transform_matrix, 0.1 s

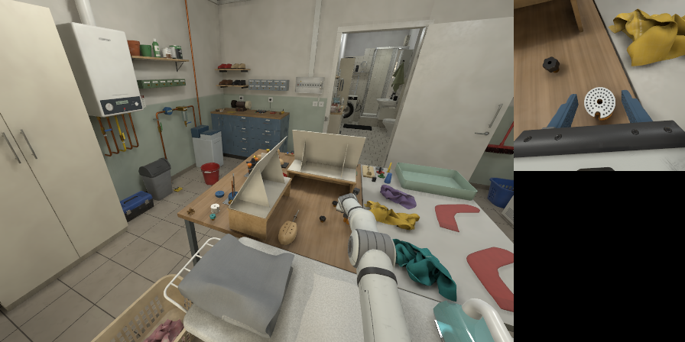R 962 -60 54, 66 -24 -71, -34 -94 0, 69. Base. Camera 12 176 720, 86 25 -44, 28 -96 0
matrix: 0.670 -0.343 0.658 0.962 -0.241 -0.939 -0.243 -0.060 0.702 0.004 -0.713 0.054; gripper: 0.069
base: 0.000 0.000 0.000

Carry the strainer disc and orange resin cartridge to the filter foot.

matrix: 0.670 -0.343 0.658 0.962 -0.242 -0.939 -0.243 -0.060 0.702 0.004 -0.712 0.054; gripper: 0.070
